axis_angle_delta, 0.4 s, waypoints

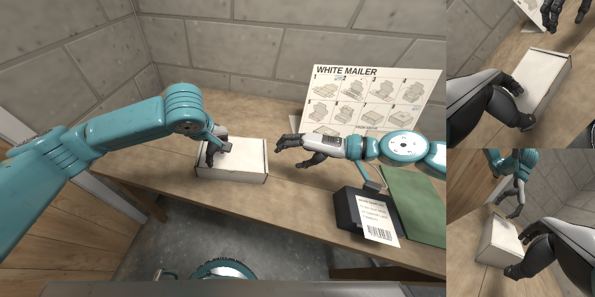R 433 -199 131, 21 39 -90, 43 79 44, 65, tips 15 7 124, 21 88 126, 4 85 125. L 436 22 132, -18 6 -98, -89 41 19, 55, tips 15 -14 124, 21 -83 126, 4 -85 125. Base. Head 0 52. Camera 158 0 519, 62 0 -78, 0 -100 0

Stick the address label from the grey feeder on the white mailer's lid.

right position: 0.0 -0.6 4.4; rotation: -0.06 0.06 -1.00 16.9; gripper: 5.7; thumb: 0.0 0.4 0.0; index: 0.0 -0.4 0.0; middle: 0.0 -0.3 0.0
left position: -0.2 3.1 0.8; rotation: -0.07 -0.08 -0.99 17.0; gripper: 5.3; thumb: 0.0 0.0 -0.1; index: 0.0 0.4 0.0; middle: 0.0 0.4 0.0
base: 0.0 0.0 0.0
head: 0.1 0.0
